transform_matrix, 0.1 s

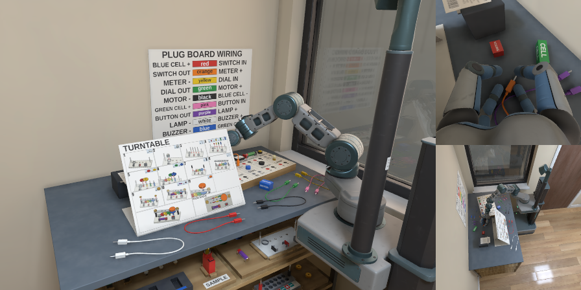R 687 331 31, 35 69 -63, 43 -71 -55, 41, tips 0 -30 158, 29 0 157, 0 29 157, -29 0 157. Base. Camera -468 866 610, 81 -49 -33, -51 -86 2
matrix: 0.832 0.431 0.349 0.687 0.079 -0.715 0.695 0.331 0.548 -0.551 -0.629 0.031; gripper: 0.041; thumb: 0.000 -0.030 0.158; index: 0.029 0.000 0.157; middle: 0.000 0.029 0.157; ring: -0.029 0.000 0.157
base: 0.000 0.000 0.000

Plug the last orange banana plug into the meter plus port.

matrix: 0.833 0.430 0.347 0.689 0.080 -0.715 0.695 0.332 0.547 -0.551 -0.630 0.031; gripper: 0.042; thumb: 0.000 -0.031 0.157; index: 0.030 0.000 0.157; middle: 0.000 0.031 0.157; ring: -0.030 0.000 0.157
